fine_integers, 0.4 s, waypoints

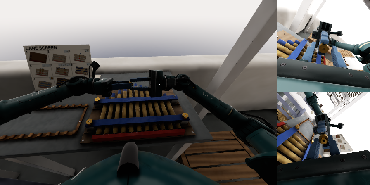R 427 -6 193, 0 100 1, 42 -1 91, 25. L 426 11 195, -1 -100 0, -91 1 42, 44. Base. Head -4 42. Camera 113 -6 429, 74 -6 -67, -8 -100 0
42701,-635,19312,-4278,-19713,-19891,2542,42580,1129,19467,13820,-8866,8750,4378,0,0,0,-771,7322

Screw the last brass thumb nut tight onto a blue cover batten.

42704,-638,19323,-4277,-19708,-19896,0,42577,1102,19466,13824,-8863,8750,21,-1,4,-1,-777,7322
